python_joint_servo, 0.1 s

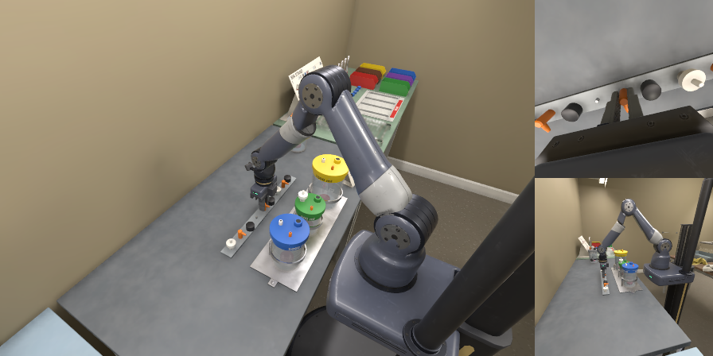R joints 12 52 89 0 39 -12, 509 -95 879, 0 0 -100, 0 -100 0, 15. Torso joints 582. Base. Camera 114 561 1636, 39 -67 -63, -86 -52 2
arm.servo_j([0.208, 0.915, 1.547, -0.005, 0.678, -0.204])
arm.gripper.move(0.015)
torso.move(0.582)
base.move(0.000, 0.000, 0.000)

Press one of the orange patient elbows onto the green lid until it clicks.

arm.servo_j([0.209, 0.856, 1.556, -0.004, 0.729, -0.205])
arm.gripper.move(0.000)
